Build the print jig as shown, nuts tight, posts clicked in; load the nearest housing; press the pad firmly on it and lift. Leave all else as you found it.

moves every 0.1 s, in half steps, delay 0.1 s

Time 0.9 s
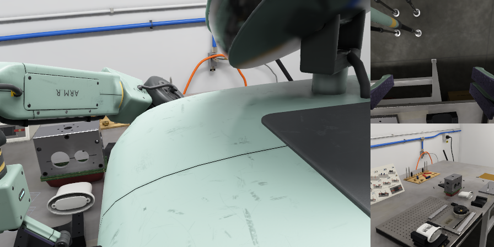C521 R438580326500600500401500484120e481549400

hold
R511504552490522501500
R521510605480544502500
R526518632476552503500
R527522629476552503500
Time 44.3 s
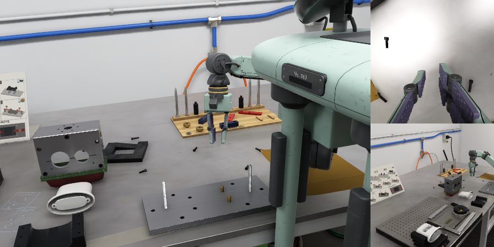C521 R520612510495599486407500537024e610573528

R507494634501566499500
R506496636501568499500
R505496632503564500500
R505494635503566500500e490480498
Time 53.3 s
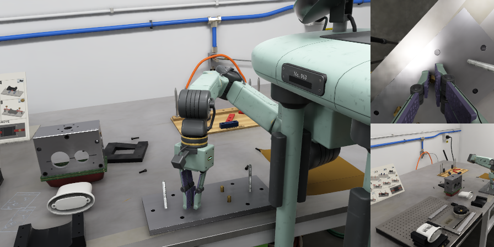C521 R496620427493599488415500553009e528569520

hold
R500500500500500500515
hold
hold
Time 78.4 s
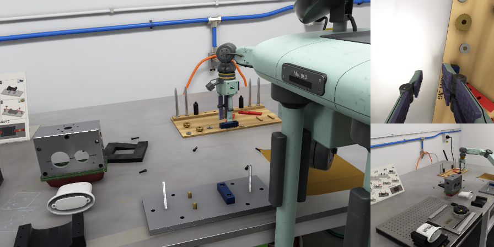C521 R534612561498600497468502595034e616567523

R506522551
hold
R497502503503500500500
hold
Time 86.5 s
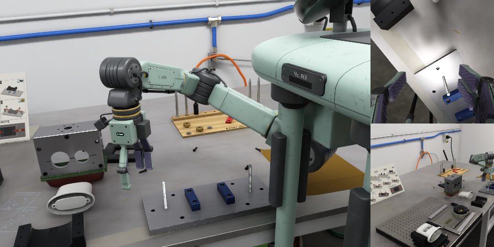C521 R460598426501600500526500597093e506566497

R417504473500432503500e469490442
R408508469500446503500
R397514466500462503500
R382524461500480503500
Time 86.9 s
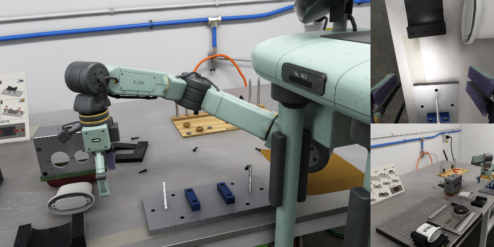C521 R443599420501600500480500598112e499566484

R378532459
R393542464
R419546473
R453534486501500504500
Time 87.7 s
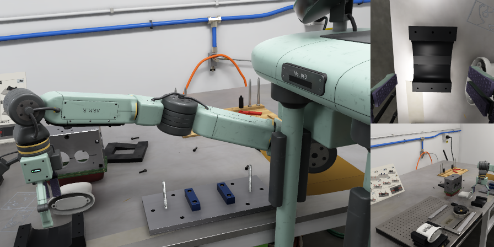C521 R414609410501600500471500596112e489572454

hold
R495524497
R490548495500502500500
R489562497
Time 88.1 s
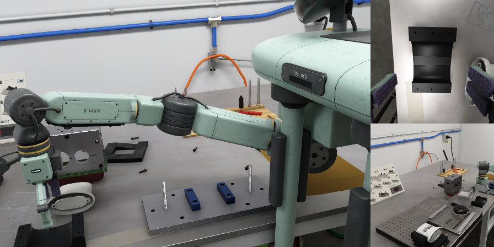C521 R414610410500600500471500596112e489572455

R490556498
R496556498
R499554499
R500538500
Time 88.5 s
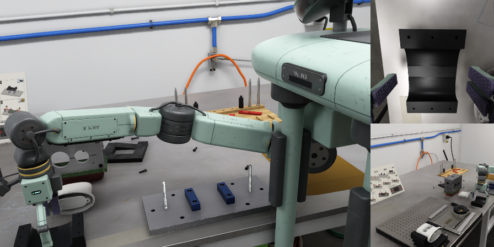C521 R412623409500600500472500596112e487578456

R499516501
hold
hold
R500500500500500500472
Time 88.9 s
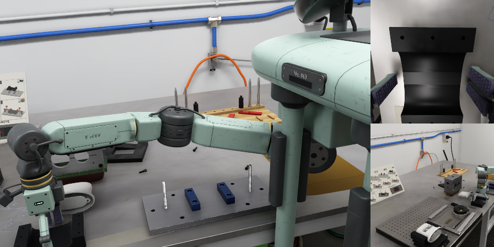C521 R412628410500600500472500596112e487581457

hold
hold
hold
hold
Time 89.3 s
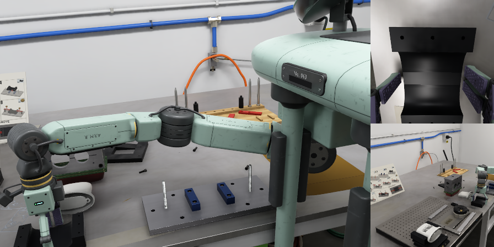C521 R412628410500600500472500596099e487581457

hold
hold
hold
hold
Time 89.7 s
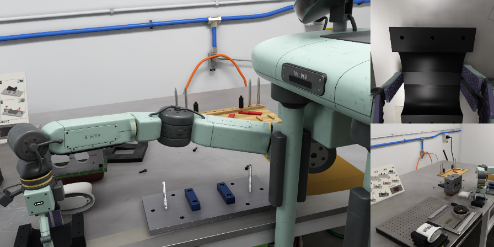C521 R412628410500600500472500596095e487581457

hold
R500484500
R504466502
R528448507
R556440515500502500500
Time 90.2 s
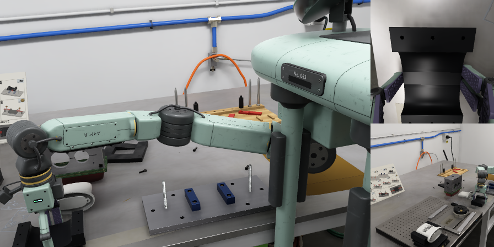C521 R412625410500600500472500596095e487580457

R581442524
R593450529
R599454530499502499500
R602452530e537478580
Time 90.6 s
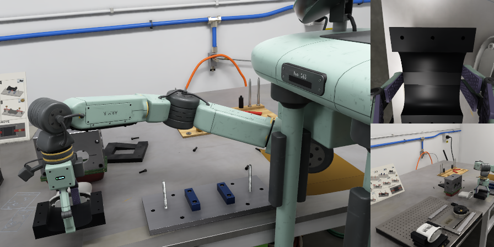C521 R426614414499600500473499596095e492573473

R600452528500502497500e537480569
R602454530e539480565
R600460531500502497500
R603468531
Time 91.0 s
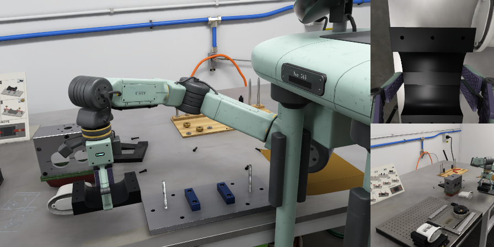C521 R448605420499600500474500597095e500569489

R606480532
R609490532500502497500
R609496532
R609498532e549504555
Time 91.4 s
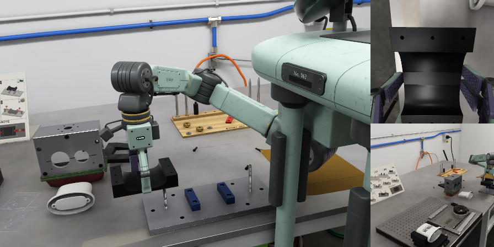C521 R469601426499600500475500597095e510566503

R609498532500502497500e548508551
R607498530
R609502532
R602514530
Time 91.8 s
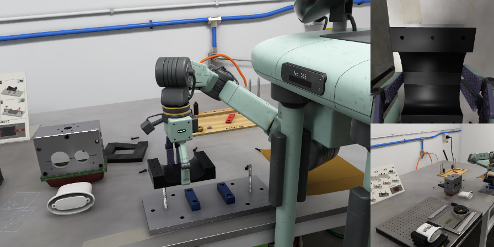C521 R492601433499600500476500597095e521567514

R565544519500502497500e546508534
R528566507e533504522
R507552502e518500511
hold
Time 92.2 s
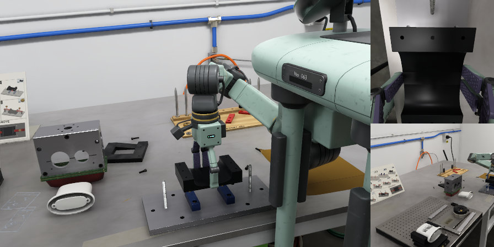C521 R506609437500600500477500597095e531568521

hold
hold
R500518500
R500538500
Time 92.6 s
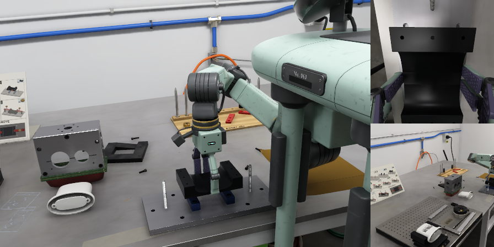C521 R506612437500600500477500597095e532568522

R500538500500498500500
R500524500
R499510499
hold
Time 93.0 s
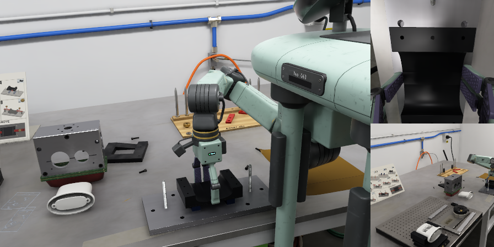C521 R506619437500600500476500597095e531571522

R501500501
R504500502
hold
R500500500
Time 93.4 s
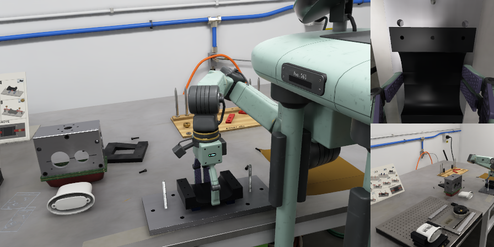C521 R506619437500600500476500597095e532571523

hold
hold
R500502500500500500512
hold
hold
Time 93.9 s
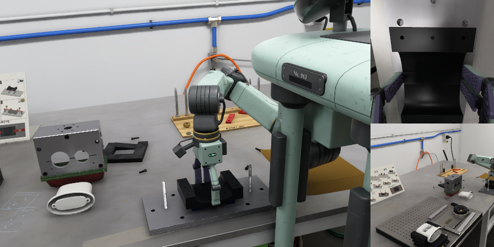C521 R506619437500600500476500597096e532571523

hold
hold
hold
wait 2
R500474500
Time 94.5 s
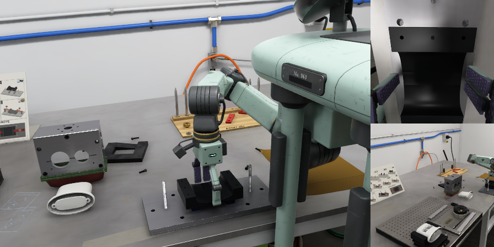C521 R506619437500600500476500597107e532571523

R498448504500502500500
R498438528500504503500
R499444559500508503460e554504530
R500458594498512504460e598508547
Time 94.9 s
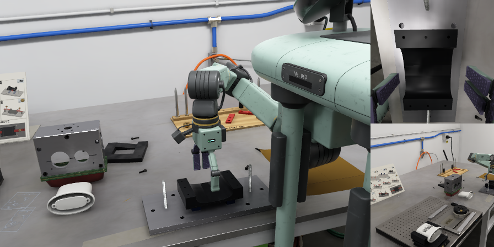C521 R506609441499600500478500598107e535568523

R500472620498516507460e643498549
R500482632500518508460e656498540
R499486637501520507460e656496524
R499492635501518507460e636500508
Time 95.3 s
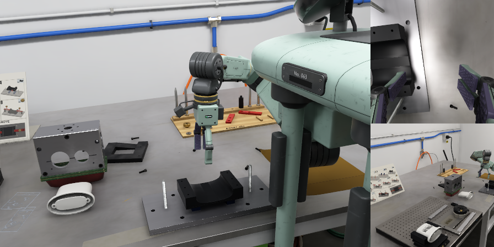C521 R506604465494600499490501599084e561569533

R498496639502518509460e628500499
R499498637502518509464e604514496
R498498639502520509500e596502487
R498500639502518509500e579504486
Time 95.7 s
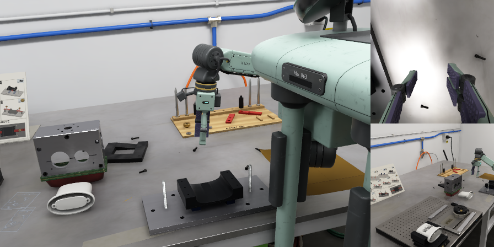C521 R506603494488599500503500600047e587570534

R499498637502518509500e554516492
R499500637502518509500
R499502637504520507500
R499500637504520507500
